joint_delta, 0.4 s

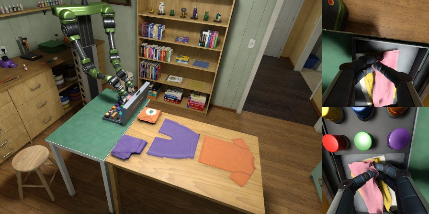R joints -2 24 70 17 -50 156, 699 -168 841, 10 3 -99, -93 -35 -10, 0, tips 0 -5 142, 12 6 144, -12 6 145. L joints -30 24 70 -38 -66 -121, 626 -15 838, 10 3 -99, 93 36 10, 0, tips 0 4 142, 12 -8 145, -12 -7 144. Torso joints 658. Base. Camera 1859 -1161 1895, -48 66 -58, 78 62 6

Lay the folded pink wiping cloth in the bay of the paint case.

R502492513500495500500t500495501i500505500m500505500 L499498503499499500500t500504501i500498500m500497500 B500500500
